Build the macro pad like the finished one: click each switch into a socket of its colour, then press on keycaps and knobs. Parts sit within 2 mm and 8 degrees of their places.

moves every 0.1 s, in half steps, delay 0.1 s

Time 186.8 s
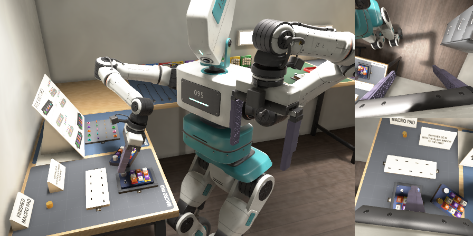C525 R445661478465593490473500596000e425582544 L545592397500600500564500423128e608543431

R502520500
R502504500
R502500500
hold
R500500500
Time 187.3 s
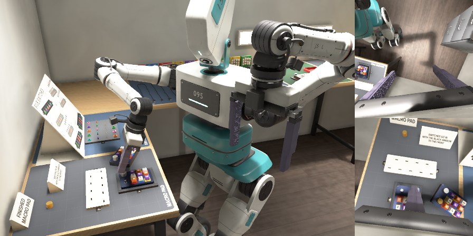C525 R445661478466594491473499596000e425582544 L544592397500600500564500423128e608544431

hold
hold
hold
R491488494500498500500e501488504
R478478487500496500500
R453476470500490500500
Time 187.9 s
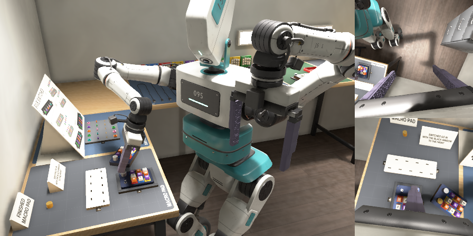C525 R443659477467594491472500596000e425581545 L544592397500600500564500423128e608543431

R427482452500486500532
R409490440500482500500
R398498433500478500500
R394500430498478500500
R392500430498478502500e506514471
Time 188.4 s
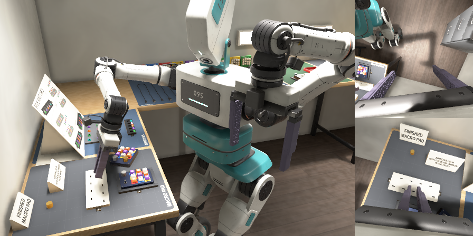C525 R421656462470594486457499590032e425584543 L544592397500600500564500423128e608543431

R392500430498478502500
R396504431498478502500
R409516440500482502500
R427526450499486504500
R454528468497490503500
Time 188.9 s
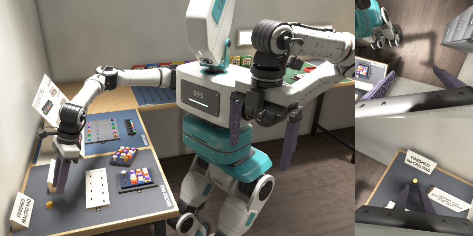C525 R396657446473594481443500582032e428589532 L544592397500600500564500423128e608543431

R479522485
R493512494
hold
hold
R500500500500500500500
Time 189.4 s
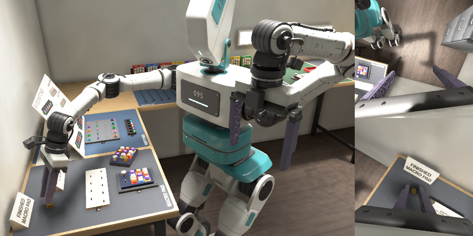C525 R389662441473594479439500579032e431594527 L544592397500600500564500423128e608543431

hold
hold
R500512500500500500495
R500524502
R497528503
R498524502
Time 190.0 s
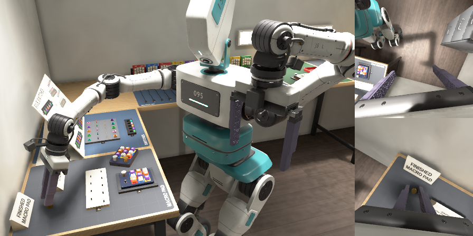C525 R389665441473594479439500579029e431596527 L544592397500600500564500423128e608543431

R498514500
R500506500
hold
hold
hold
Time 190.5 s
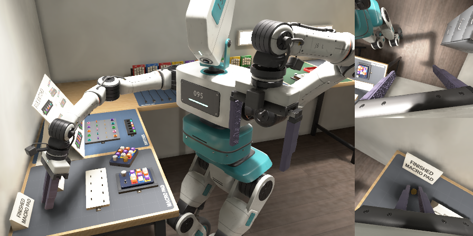C525 R389668442473594479439500579027e431597527 L544592397500600500564500423128e608543431

R500500500500500500473
hold
hold
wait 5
R502490500
R509476504
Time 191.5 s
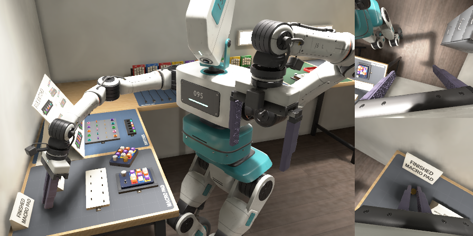C525 R389668442473594479439500579019e430596527 L544592397500600500564500423128e608543431

R532452513500506500500
R560436525500512500500
R590448540500516498500
R610470548500520498500
R618488550502522498500
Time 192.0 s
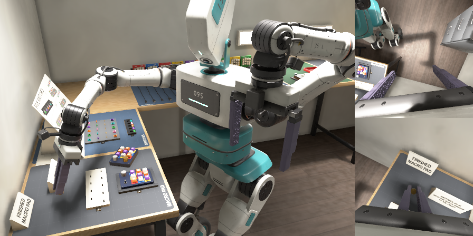C525 R405655448470594481447500585019e427586537 L544592397500600500564500423128e608543431

R622498551502524498500e501470513
R624502553502524498500e506472501
R620502552503522497500e508480493
R611508546503520497500e510488484
R594516539502518498500e511492476
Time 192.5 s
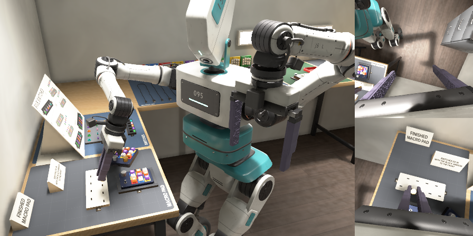C525 R437654462467594488466500594019e428580537 L544592397500600500564500423128e608543431

R562520526500512498500
R532522513500506498500
R513518507
R504510501
R500506500
